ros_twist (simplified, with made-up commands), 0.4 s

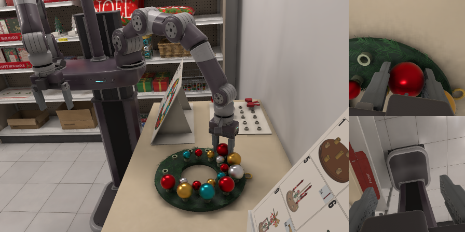R 349 -28 262, 0 0 -100, 0 -100 0, 94. L 345 569 52, 0 -1 -100, 46 89 -1, 48. Base. Camera 1136 501 616, -88 -12 -46, -9 99 -8

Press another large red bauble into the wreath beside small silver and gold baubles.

right_twist: {linear: {x: 0.000, y: 0.000, z: 0.000}, angular: {x: 0.00, y: 0.00, z: 0.00}}
right_gripper: {position: 0.094}
left_twist: {linear: {x: 0.000, y: -0.001, z: 0.002}, angular: {x: 0.01, y: 0.00, z: 0.02}}
left_gripper: {position: 0.063}
cmd_vel: {linear: {x: 0.000, y: 0.000}, angular: {z: 0.000}}
